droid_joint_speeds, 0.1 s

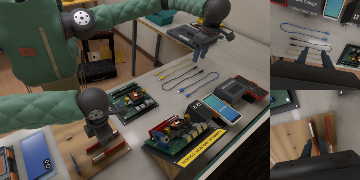R joints 103 12 -100 99 -79 81 -17, 675 181 33, 0 0 -100, 98 22 0, 24. L joints 52 100 -36 111 102 -102 28, 520 690 169, 0 0 -100, 22 -98 0, 44. Torso joints 510. Camera 975 165 583, -64 29 -71, 39 92 3

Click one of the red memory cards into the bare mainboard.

[-0.02, -0.01, -0.01, -0.01, -0.02, -0.01, 0.00, 0.79, 0.00, 0.00, 0.00, 0.00, 0.00, 0.00, 0.00, 0.60, 0.000]
